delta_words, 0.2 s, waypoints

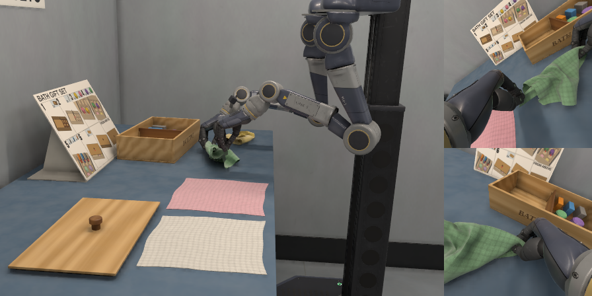R -39 448 1695, -3 93 -37, -100 0 9, 0, tips 15 41 124, 19 55 127, 4 53 124, -13 54 122, -29 57 110. L 20 382 1472, -13 98 11, 99 14 -8, 0, tips 15 -42 124, 22 -48 125, 6 -50 125, -13 -47 122, -28 -49 109. Base. Camera 475, 0 26 97, 100 -2 0

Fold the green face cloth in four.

R right 0 open 29t500481501i502517499m500515501r500512500l501514500 L right 0t505465480i497519490m499510495r500500500l500500500 B500500500
